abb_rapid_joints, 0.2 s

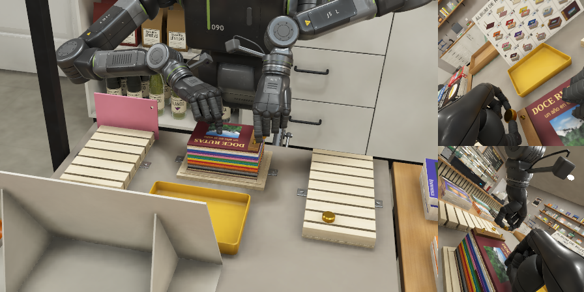R joints 65 32 -66 118 -151 43 -142, 497 58 884, 36 44 -82, 52 63 57, 0, tips 21 44 80, 17 49 125, 6 44 74, -10 40 66, -22 38 59. L joints 129 41 -122 112 69 -61 81, 538 166 904, 1 0 -100, -100 -4 -1, 10, tips 18 -30 106, 17 -65 108, 7 -44 63, -10 -43 56, -22 -42 51. Torso joints 189. Camera 1547 304 1531, -82 -19 -54, -24 97 2
T_ROB_R: MoveAbsJ [65.3,32.2,-66.3,117.8,-151.1,42.9,-141.9], vmax, fine, tool0;
T_ROB_R: g_MoveTo 0.0;
T_ROB_R: Set_thumb [21.2,44.3,80.3];
T_ROB_R: Set_index [17.0,48.7,124.8];
T_ROB_R: Set_middle [5.9,44.0,74.3];
T_ROB_R: Set_ring [-10.1,39.9,66.4];
T_ROB_R: Set_little [-21.9,38.4,59.4];
T_ROB_L: MoveAbsJ [129.5,41.0,-121.7,112.4,69.1,-60.8,80.5], vmax, fine, tool0;
T_ROB_L: g_MoveTo 10.0;
T_ROB_L: Set_thumb [17.8,-29.5,105.7];
T_ROB_L: Set_index [17.5,-64.6,107.9];
T_ROB_L: Set_middle [6.6,-44.5,63.1];
T_ROB_L: Set_ring [-10.1,-43.4,55.7];
T_ROB_L: Set_little [-21.8,-41.7,51.0];
Set_torso [188.9];

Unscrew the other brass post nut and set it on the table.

T_ROB_R: MoveAbsJ [64.5,31.8,-67.6,116.4,-151.3,43.3,-142.4], vmax, fine, tool0;
T_ROB_R: Set_thumb [21.4,43.8,80.2];
T_ROB_R: Set_index [21.0,28.7,114.8];
T_ROB_R: Set_middle [5.9,44.0,74.2];
T_ROB_R: Set_ring [-10.1,40.3,67.1];
T_ROB_R: Set_little [-21.9,38.4,59.3];
T_ROB_L: MoveAbsJ [129.2,48.0,-122.2,109.0,72.0,-55.9,66.4], vmax, fine, tool0;
T_ROB_L: g_MoveTo 0.0;
T_ROB_L: Set_thumb [18.4,-38.6,102.0];
T_ROB_L: Set_index [19.6,-52.5,101.9];
T_ROB_L: Set_middle [6.7,-44.6,63.1];
T_ROB_L: Set_ring [-10.2,-43.7,55.4];
T_ROB_L: Set_little [-21.1,-40.9,51.8];
Set_torso [187.8];
